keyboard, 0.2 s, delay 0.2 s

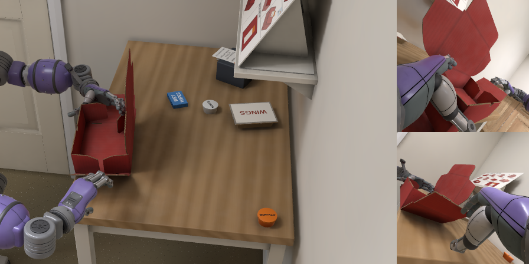R -214 1035 1020, 34 69 63, 33 -72 61, 63, tips 15 8 125, 21 85 126, 4 85 125, -13 85 122. L -269 1048 1368, -13 20 -97, -94 30 18, 96, tips 15 37 105, 21 -130 107, 5 -131 108, -7 -131 104. Base. Camera 1892, 3 63 78, 100 -4 0

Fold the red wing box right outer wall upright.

R> d4 r16 w29 i1 q3 x15 thumb -1 -3 1 index 0 -3 0 middle 0 -3 0 ring 0 -2 0 L> thumb 0 -1 1 ring -2 1 -1
